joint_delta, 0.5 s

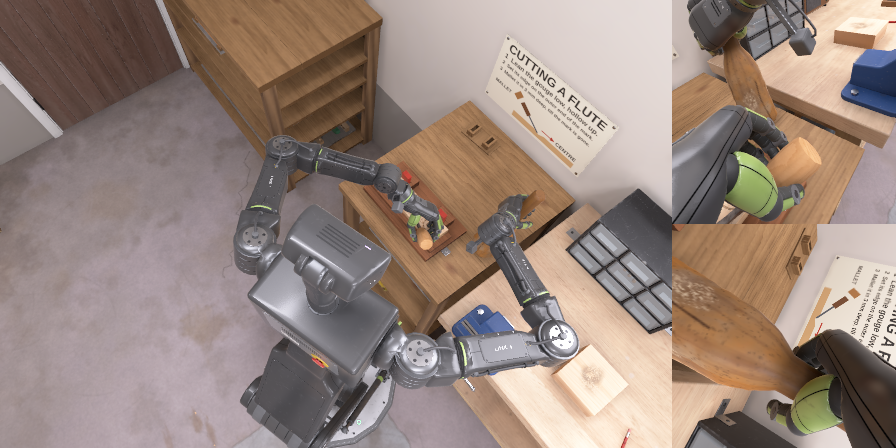R joints 79 49 -86 105 28 -69 0, 602 -272 1019, 48 -68 -56, 71 67 -20, 15, tips 15 31 125, 21 62 125, 4 62 125, -13 62 122, -27 64 109. L joints 74 31 -85 103 90 -44 22, 405 -62 979, -37 -32 -87, -60 80 -4, 32, tips 15 -23 124, 21 -71 125, 4 -69 125, -13 -65 121, -28 -67 109. Torso joints 464. Base. Camera -173 -203 2278, 33 26 -91, 59 -81 -2

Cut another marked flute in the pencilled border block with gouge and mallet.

R518495480492508506507501t500500500i500500500m499500500r500500500l500500500 L501500501500501499501485t502464486i500522493m500509497r500503499l500499500 T499 B500500500
